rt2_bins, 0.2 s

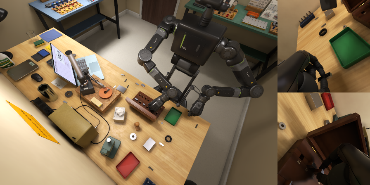R 500 -11 811, 3 -47 -88, 100 0 3, 0, tips 16 36 124, 17 55 126, 7 45 63, -10 43 56, -22 41 51. L 349 249 805, 6 0 -100, -100 -5 -6, 0, tips 17 -36 106, 19 -55 108, 6 -45 63, -10 -43 56, -22 -42 50. Base. Camera 926 139 1712, -45 -29 -84, -59 80 4

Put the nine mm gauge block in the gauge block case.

0 128 128 125 128 128 128 254 128 124 129 128 132 130 128 128 128 128 128 128 128 128 128 128 128 128 128 128 128 254 128 128 128 128 128 128 128 128 128 128 128 128 128 128 128 128 128 128
